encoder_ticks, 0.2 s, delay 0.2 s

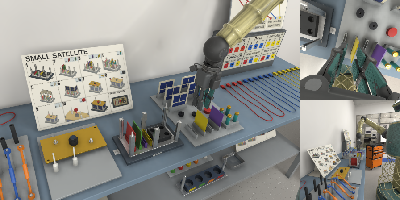R joints 140 38 25 128 -72 -47 88, 576 -229 956, 1 1 -100, -46 -89 -1, 24. Torso joints 657. Camera 333 580 1518, 42 -70 -57, -82 -56 9
3638,2480,2335,3507,1232,1514,3050,24,657

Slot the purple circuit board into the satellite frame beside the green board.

3715,2577,2230,3560,1173,1493,3008,24,657
